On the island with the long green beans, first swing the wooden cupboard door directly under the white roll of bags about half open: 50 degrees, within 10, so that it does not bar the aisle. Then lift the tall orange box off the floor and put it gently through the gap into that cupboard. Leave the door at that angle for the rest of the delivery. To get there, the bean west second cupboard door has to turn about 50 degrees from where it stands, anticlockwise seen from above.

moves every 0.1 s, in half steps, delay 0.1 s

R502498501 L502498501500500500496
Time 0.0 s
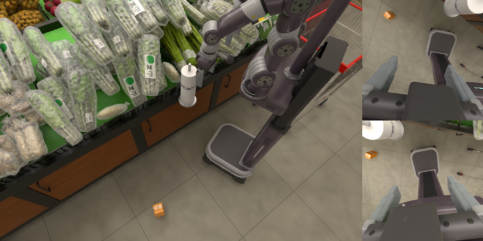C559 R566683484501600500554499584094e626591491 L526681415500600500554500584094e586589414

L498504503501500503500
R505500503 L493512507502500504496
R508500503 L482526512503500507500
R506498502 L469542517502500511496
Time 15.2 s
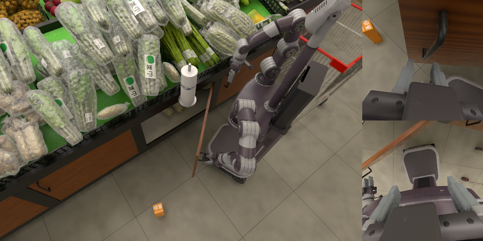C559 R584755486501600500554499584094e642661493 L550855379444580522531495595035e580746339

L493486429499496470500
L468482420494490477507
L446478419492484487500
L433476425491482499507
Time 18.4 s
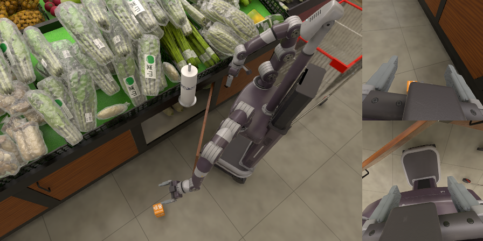C559 R583767486501600500554499584094e641672493 L473837318417553484481500598094e539743351

R502540501e500540500 L500536500e500542500
R502540501e500540500 L500538500e500542500
R501538503e500540500 L502538501e500540500
R501538503e500540500 L502538501e500542500
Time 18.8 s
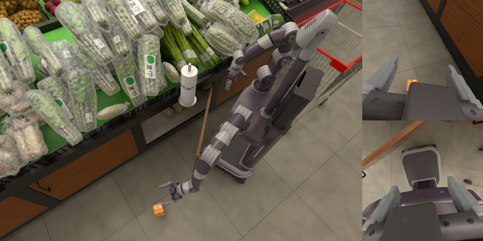C559 R583776486501600500554499584094e641681493 L473846318417553484481500598094e539752351

R502538501e500540500 L502536501e500540500
R502538501e500540500 L501536503e500540500
R502540501e498540499 L501538503e500542500
R501540503e498540499 L500538500e500542500
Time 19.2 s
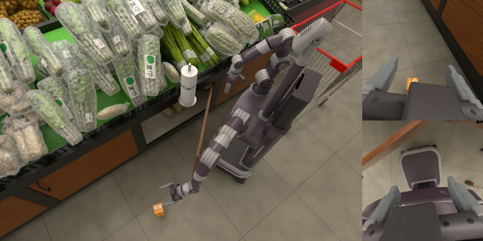C559 R583785486501600500554499584094e641689493 L473854318416553484481500598094e539761351

R501538503e500540500 L500536500e501540498
R500536500e500540500 L502536501e500540500
R500540500e498540499 L502538501e500542500
R502542501e497540501 L500540500e500544500
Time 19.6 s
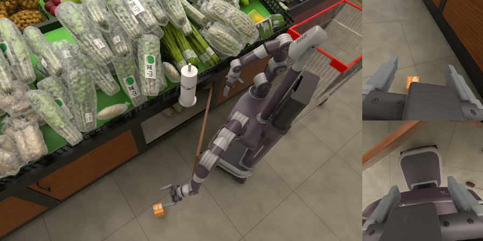C559 R583793486501600500554499584094e641698493 L473863318416553484481500598094e539769351

R501540503e500540500 L500536500e500540500
R501538503e502540501 L501536503e500540500
R502540501e500540500 L502538501e500542500
R502538501e500540500 L500538500e500540500
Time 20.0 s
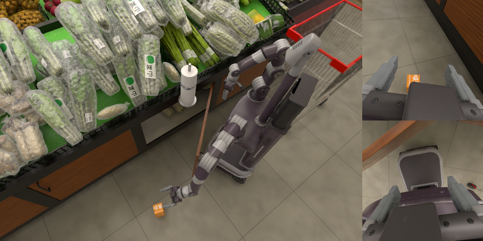C559 R583802486501600500554499584094e641706493 L473871318416553484481500598094e539778351

R502538501e500540500 L500538500e498542499
R501538503e500540500 L501538503e500540500
R499538502e500540500 L502536501e500540500
R500534500e502540501 L500532500e500536500
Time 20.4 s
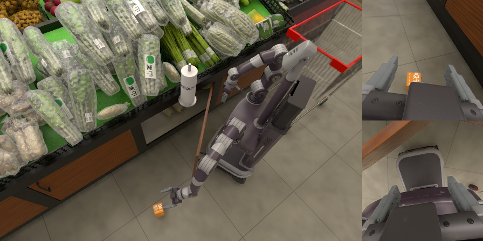C559 R583810486501600500554499584094e641715493 L473880318416553484481500598094e539786351

R502528501e504538501 L502526501e500530500
R502520501e504528501 L502518501e500522500
hold
hold
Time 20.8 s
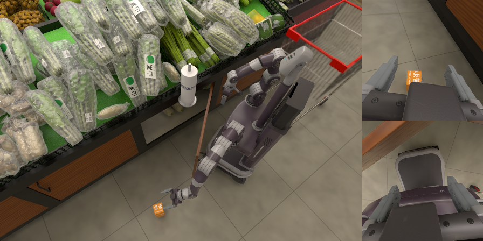C559 R583814486501600500554499584094e642721493 L473884318417553484481500598094e539791351

hold
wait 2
R501502503 L499500502
R501508503e500508500 L499506502e500510500
R502516501e500518500 L502516501e500520500
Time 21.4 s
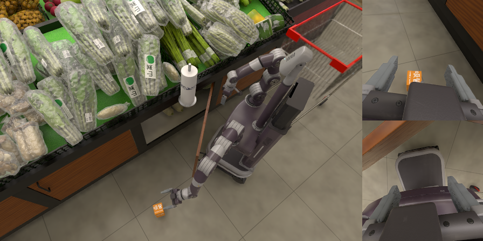C559 R583815486501600500554499584094e642721493 L473884318416553484481500598094e539791351

R502526501e500528500 L502526501e500528500
R500536500e498534499 L500532500e500536500
R500544500e496538499 L499542502e500546500
R502548501e493540500 L502546501e500550500
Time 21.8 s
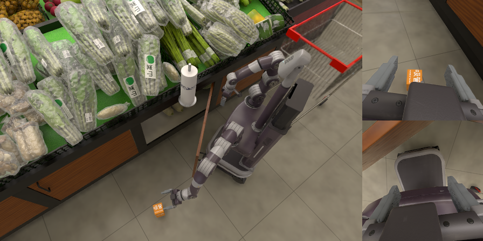C559 R583821486501600500554499584094e642728493 L473891318416553484481500598094e539799351

R501544503e496540499 L502544501e501546498
R501540503e500540500 L500538500e500542500
R502538501e500540500 L500536500e500540500
R502538501e500538500 L502536501e500538500
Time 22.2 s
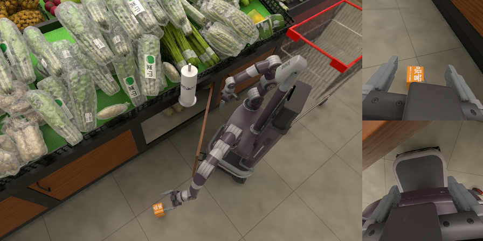C559 R583831486501600500554499584094e641737493 L473900318416553484481500598094e539808351

R500538500e498538499 L502538501e500540500
R500538500e500538500 L500538500e500542500
R500538500e500540500 L500536500e500540500
R501538503e500540500 L502534501e500538500
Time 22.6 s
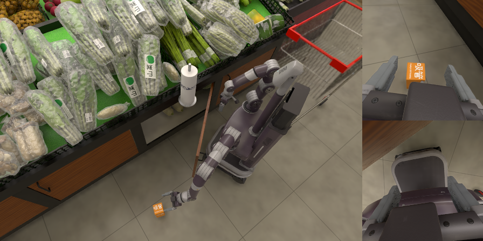C559 R583839486501600500554499584094e641745493 L473909318416553484481500598094e539816351

R501540503e500540500 L501538503e500542500
R502540501e500540500 L499538502e498542499
R500538500e500540500 L500538500e498540499
R500536500e500538500 L500536500e500540500
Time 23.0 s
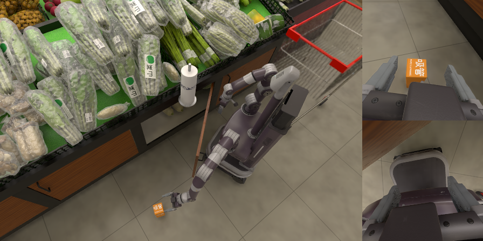C559 R583848486501600500554499584094e641754493 L473917318416553484481500598094e539825351

R502536501e500538500 L500534500e502538501
R502540501e500538500 L500536500e500540500
R501538503e500540500 L502538501e500540500
R499538502e500540500 L502538501e500540500
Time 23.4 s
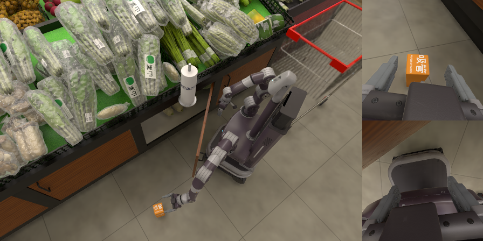C559 R584856486501600500554499584094e641762493 L473926318417553484481500598094e539833351

R500540500e498540499 L500538500e500542500
R502540501e500540500 L500538500e500542500
R502538501e500540500 L500536500e500540500
R502538501e500538500 L502536501e500540500
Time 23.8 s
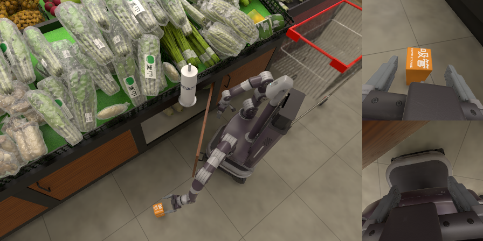C559 R583865486501600500554499584094e641770493 L473934318416553484481500598094e539842351

R500538500e498538499 L502538501e500540500
R499536502e500538500 L500534500e500538500
R499530502e504538501 L500528500e500532500
R502520501e507532500 L499518502e500522500
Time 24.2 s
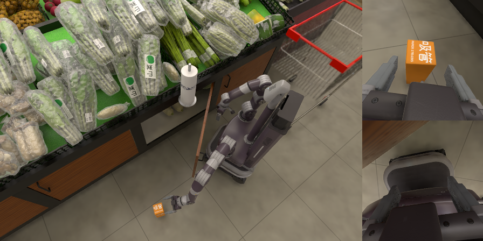C559 R583873486501600500554499584094e641779493 L473942318417553484481500598094e539849351

R502510501e506520502 L500508500
Re502506501
hold
hold
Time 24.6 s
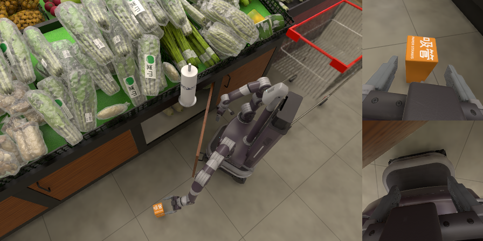C559 R583874486501600500554499584094e642781493 L473944318417553484481500598094e539851351

hold
hold
L496502499
L491506496
L480512494
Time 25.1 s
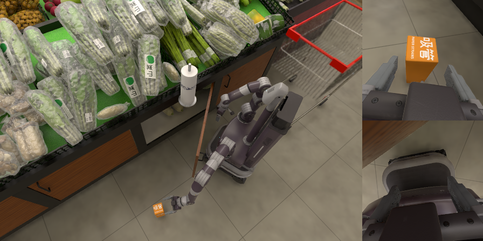C559 R583875486501600500554499584094e642781493 L472944318416553484481500598094e539852351

L471516490
L464522489
L462524491
L466522493
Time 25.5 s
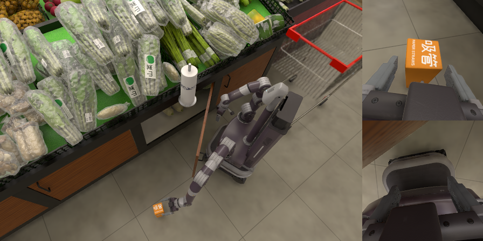C559 R583875486501600500554499584094e642781493 L466948316416553484481500598094e536860353

L472516495500500500500
L476512496
L479510495
L483510496
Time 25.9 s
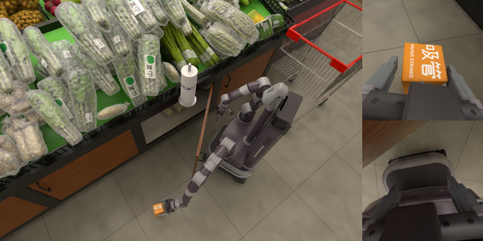C559 R583875486501600500554499584094e642781493 L460952315416553485482500598094e534866354

L487508498
L490504500
L494502501
hold
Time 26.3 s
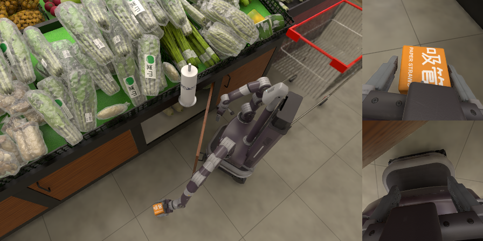C559 R583875486501600500554499584094e642781493 L457954314416553484481500598094e534869355

hold
L500498500500500500497
L500498500500500500496
L500498500498500499497
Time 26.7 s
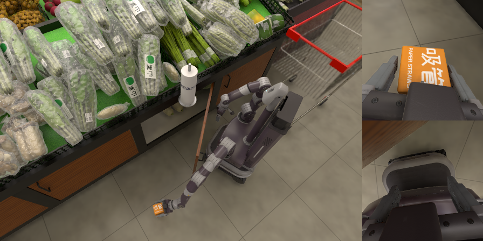C559 R583875486501600500554499584094e642781493 L457954314416553484481500598090e534869355

hold
L500498500500500500497
hold
L502498501500500500497
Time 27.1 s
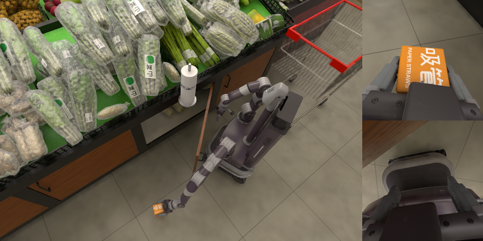C559 R583875486501600500554499584094e642781493 L457954314417553484481500598085e534869355

L502498501
L500498500500500500497
hold
hold
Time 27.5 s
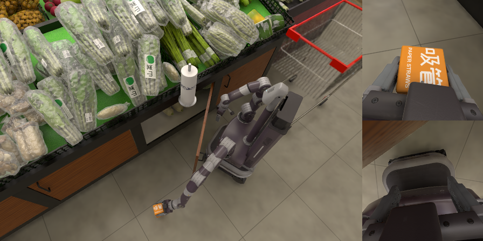C559 R583875486501600500554499584094e642781493 L457954314417553484481500598081e534869355

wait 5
L500494500
L502488501
L506478502
L512472501
L519474504
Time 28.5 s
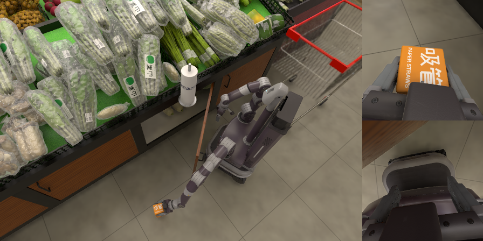C559 R583875486501600500554499584094e642781493 L458952314417553484481500598081e534865355

L521476505
L517482504
L513490502
hold
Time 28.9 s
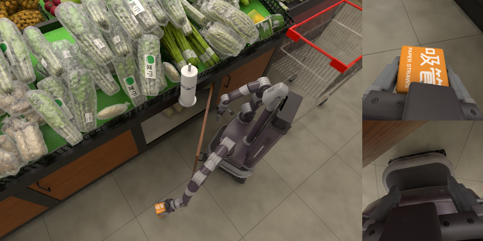C559 R583875486501600500554499584094e642781493 L462948315417553484481500598081e535860353

hold
hold
R500498500 L500494500
R500492500e498490499 L500488500e500492500
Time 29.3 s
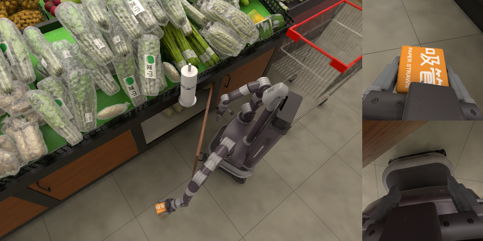C559 R583874486501600500554499584094e642781493 L462948315417553484481500598081e535859353

R502482501e498480499 L502478501e500484500
R502472501e498470499 L502470501e500474500
R502464501e498462499 L500462500e500466500
R500456500e498456499 L500452500e500458500
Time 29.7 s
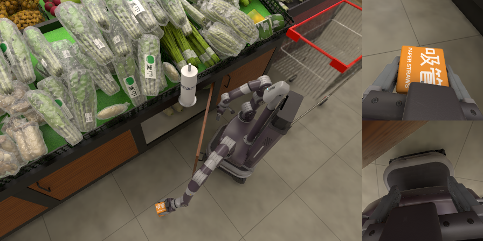C559 R583869486501600500554499584094e642775493 L462942315417553484481500598081e535854353

R500448500e500454500 L502444501e500450500
R502442501e504452501 L502438501e500444500
R502444501e504452501 L500442500e500448500
R501454503e500454500 L499450502e498456499
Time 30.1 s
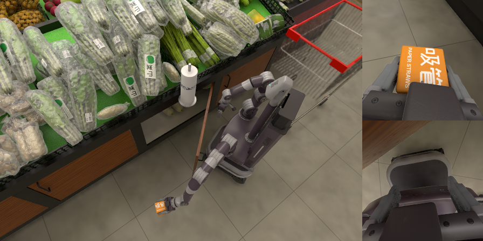C559 R583857486501600500554499584094e643765493 L462931315417553484481500598081e535842353

R499458502e497456501 L499456502e498460499
R500456500e498456499 L500454500e501460498
R502454501e500456500 L501452498e501458498
R502454501e500456500 L502450501e501456498
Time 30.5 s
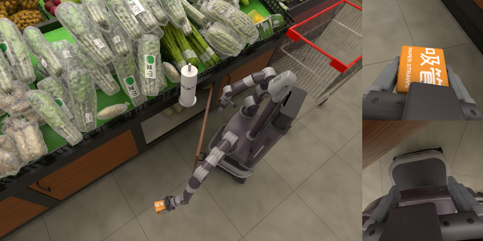C559 R583848486501600500554499584094e643756493 L462921315417553484481500598081e535833353

R502458501e497456501 L502454501e500458500
R500458500e497456501 L500452500e500458500
R502456501e500456500 L502454501e500458500
R502452501e500456500 L500450500e500456500
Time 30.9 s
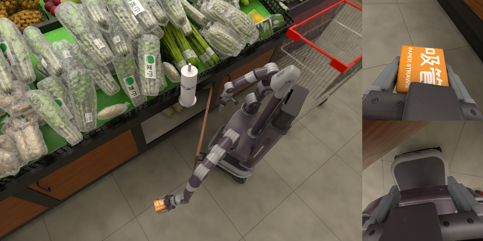C559 R583839486501600500554499584094e643746493 L462912315417553484481500598081e535823353

R501454503e500456500 L502452501e500458500
R499458502e497456501 L502456501e500460500
R500460500e497456501 L500456500e498462499
R502456501e500456500 L500452500e500458500
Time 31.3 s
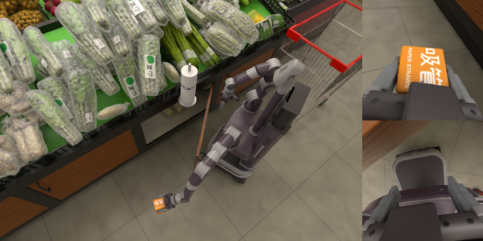C559 R583829486501600500554499584094e643737493 L462903315417553484481500598081e535814353

R502456501e500456500 L501454503e500458500
R502456501e498456499 L502454501e500460500
R502456501e498456499 L502454501e501458498
R501454503e500456500 L500450500e501456498
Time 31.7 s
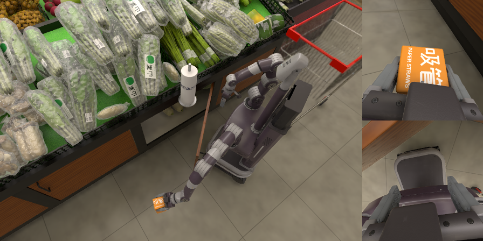C559 R583820486501600500554499584094e643728493 L462893315417553484481500598081e535805353

R501456503e498456499 L502454501e500458500
R500462500e496456499 L502458501e500464500
R502468501e493458500 L502464501e500470500
R502476501e494466498 L499472502e498478499
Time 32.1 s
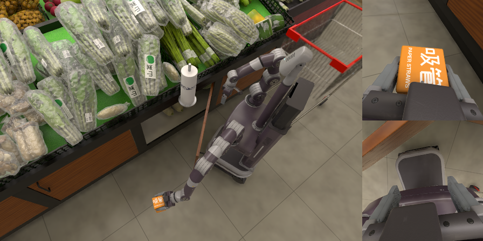C559 R583812486501600500554499584094e642718493 L462885315417553484481500598081e535796353

R502484501e497480501 L499482502
L502492501
hold
hold
hold
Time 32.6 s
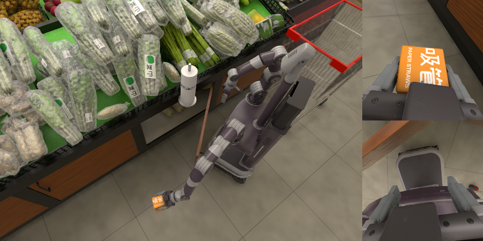C559 R583810486501600500554499584094e642716493 L462883315417553484481500598081e535795353

L498494513499504502500
L497492529499508502500
L492494550500512500500
L488496567500516500500
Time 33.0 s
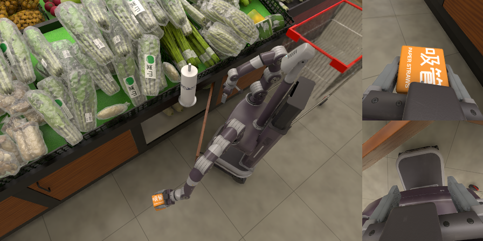C559 R583810486501600500554499584094e642716493 L461883320416553488487500599081e534793355

L484496586500522500500
L486496597500524500500
L486496605500524500500
L488496606500524500500
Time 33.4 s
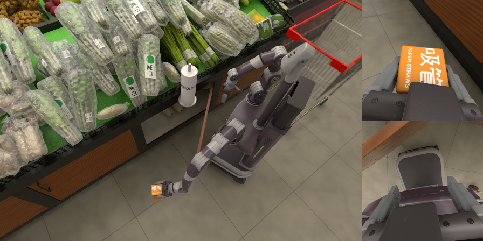C559 R583810486501600500554499584094e642716493 L458883340415553502503500600081e529790360

L489496607500524500500
L492496606501524503500
L497498607502524501500
L498498605500524500500
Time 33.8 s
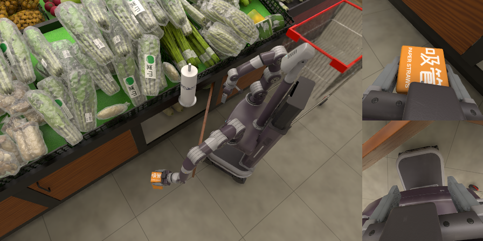C559 R583810486501600500554499584094e642716493 L455883363417553516520500598081e523788368

L501500605500524500500
L502500606499522502500
L508502605500522500500
L511502604500522500500
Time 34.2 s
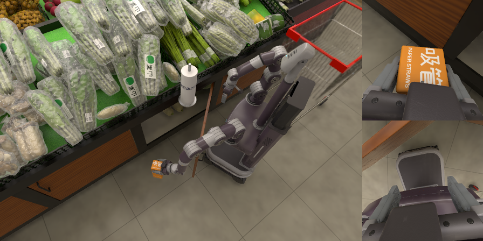C559 R583810486501600500554499584094e642716493 L455884385421553529535501594081e518787377

L515504605500522500500
L518504605502524501500
L524506602502524501500
L527506601500522500500
